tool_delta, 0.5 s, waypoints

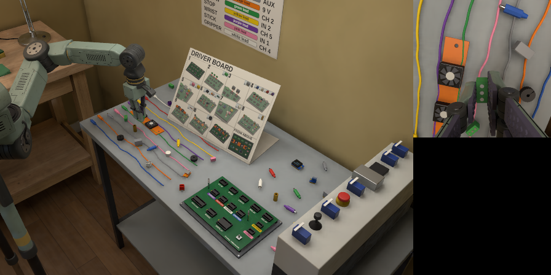R -253 902 1236, 1 100 1, -61 1 -79, 12. Base. Camera 995, 0 63 77, 100 0 0

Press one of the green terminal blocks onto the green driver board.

R516537493498500500488
